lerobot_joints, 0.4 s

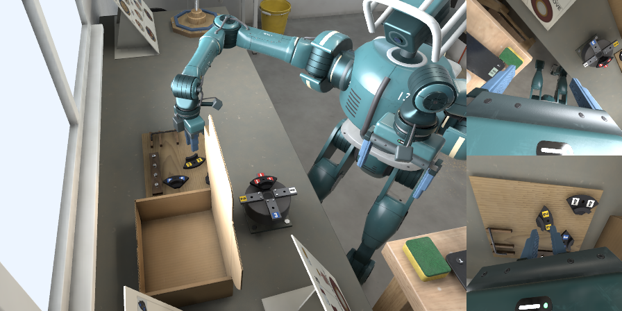R joints 109 67 -110 95 -82 88 -137, 455 -389 90, -1 1 -100, 29 96 1, 24. L joints 139 35 -107 95 -50 100 -123, 402 150 323, 0 0 -100, 0 -100 0, 110. Torso joints 316. Base. Camera 985 250 878, -52 -47 -71, -68 74 2
{"right_j1.pos": 109.5, "right_j2.pos": 67.4, "right_j3.pos": -110.2, "right_j4.pos": 95.5, "right_j5.pos": -82.0, "right_j6.pos": 87.7, "right_j7.pos": -136.7, "right_grip.pos": 22, "left_j1.pos": 138.7, "left_j2.pos": 34.7, "left_j3.pos": -106.8, "left_j4.pos": 94.6, "left_j5.pos": -50.1, "left_j6.pos": 99.6, "left_j7.pos": -122.5, "left_grip.pos": 100, "t1.pos": 316.5, "forward.pos": 0.0, "left.pos": 0.0, "turn_left.pos": 0.0}

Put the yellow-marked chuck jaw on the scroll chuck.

{"right_j1.pos": 108.6, "right_j2.pos": 66.0, "right_j3.pos": -112.4, "right_j4.pos": 92.5, "right_j5.pos": -82.4, "right_j6.pos": 84.6, "right_j7.pos": -139.5, "right_grip.pos": 22, "left_j1.pos": 138.8, "left_j2.pos": 34.6, "left_j3.pos": -106.8, "left_j4.pos": 94.4, "left_j5.pos": -50.0, "left_j6.pos": 99.8, "left_j7.pos": -122.6, "left_grip.pos": 100, "t1.pos": 315.3, "forward.pos": 0.0, "left.pos": 0.0, "turn_left.pos": 0.0}
